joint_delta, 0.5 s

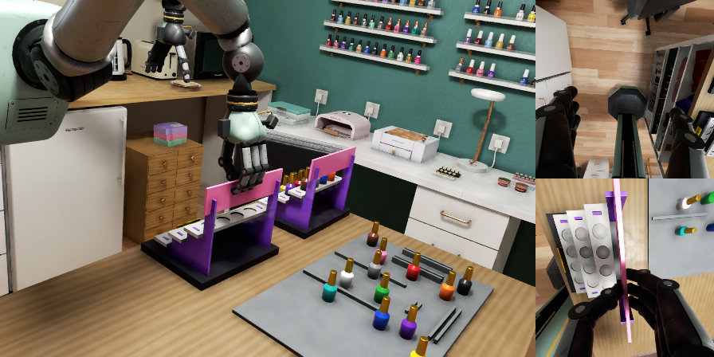R joints 25 131 -27 138 -68 21 -144, 276 -492 1057, 0 -12 -99, -4 -99 12, 0, tips 0 -9 144, 23 8 146, 0 8 146, -23 8 146. L joints 135 7 -128 77 -71 50 -116, 585 79 1158, 0 0 -100, 0 -100 0, 126, tips 0 76 145, 23 -74 147, 0 -74 147, -23 -74 147. Torso joints 731. Base. Camera -410 -1034 1397, 77 54 -34, 61 -78 14

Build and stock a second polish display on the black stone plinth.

R498495495500503492500500t500499500i500501500m500501500r500501500 L500499500499500501500500 B500500500
